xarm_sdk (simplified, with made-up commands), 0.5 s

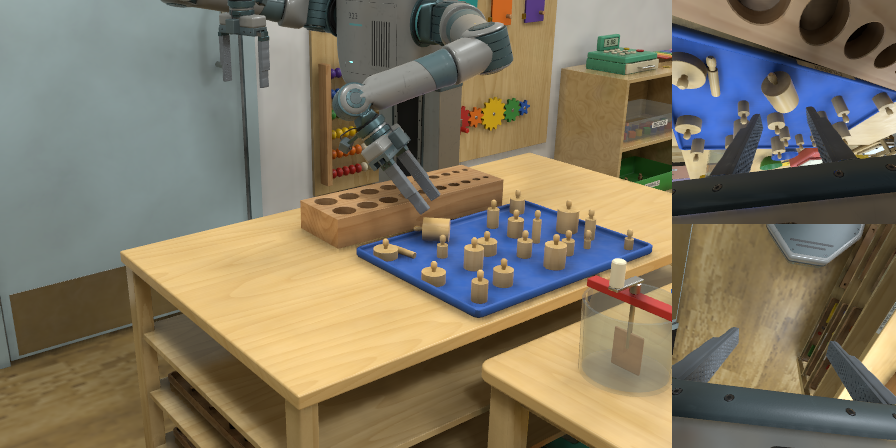R 511 -109 1017, 0 0 -100, 0 100 0, 128. L 623 552 858, -25 59 -77, -95 -30 8, 64. Base. Camera 1993 1497 1432, -70 -62 -35, -66 76 -1
right.set_servo_cartesian([510.6, -108.9, 1017.1, -179.9, -0.1, -180.0])
right.set_gripper_position(850)
left.set_servo_cartesian([623.2, 552.2, 858.3, 174.4, 39.2, -76.2])
left.set_gripper_position(425)
base.move(0.0, 0.0, 0.0)

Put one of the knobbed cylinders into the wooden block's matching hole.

right.set_servo_cartesian([510.9, -109.2, 1017.2, -180.0, -0.1, -180.0])
left.set_servo_cartesian([624.9, 549.4, 842.6, 180.2, 44.8, -60.8])
base.move(0.0, 0.2, 0.0)
